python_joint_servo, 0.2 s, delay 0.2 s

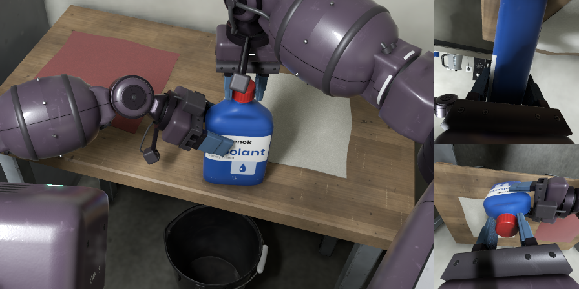R joints 107 43 -70 80 -91 93 -136, 747 -54 984, 1 -1 -100, -28 96 -1, 38. L joints 73 41 -51 86 101 -35 -44, 743 -28 876, 21 -89 -41, 97 23 -1, 57. Torso joints 142. Camera 129 -145 1519, 67 14 -73, 26 -96 5
right.servo_j([1.872, 0.759, -1.221, 1.399, -1.585, 1.621, -2.376])
right.gripper.move(0.038)
left.servo_j([1.279, 0.709, -0.882, 1.504, 1.758, -0.618, -0.767])
left.gripper.move(0.057)
torso.move(0.142)

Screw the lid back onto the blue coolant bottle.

right.servo_j([1.874, 0.760, -1.220, 1.401, -1.585, 1.621, -2.375])
right.gripper.move(0.030)
left.servo_j([1.281, 0.710, -0.882, 1.506, 1.756, -0.618, -0.767])
left.gripper.move(0.051)
